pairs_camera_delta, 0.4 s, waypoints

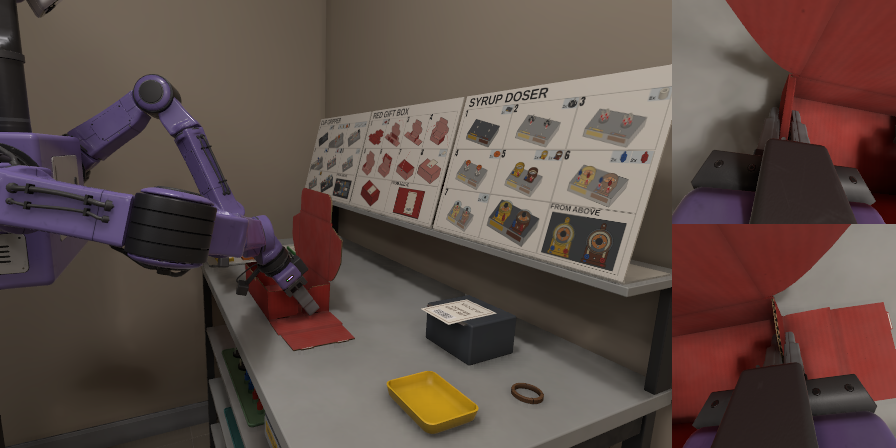R -58 183 903, 52 76 39, 41 18 -89, 7. L -152 129 1092, 58 71 40, 42 16 -89, 17. Base. Camera 1225, 2 -98 -18

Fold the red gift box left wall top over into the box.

R: position x=+0 y=+6 z=+2 rotation rx=-0.2 ry=-0.1 rz=-0.2 grip=-7 | L: position x=+1 y=-1 z=+5 rotation rx=+0.6 ry=-0.4 rz=+0.6 grip=-17 | base forward=+0 left=+0 turn_left=+0.0
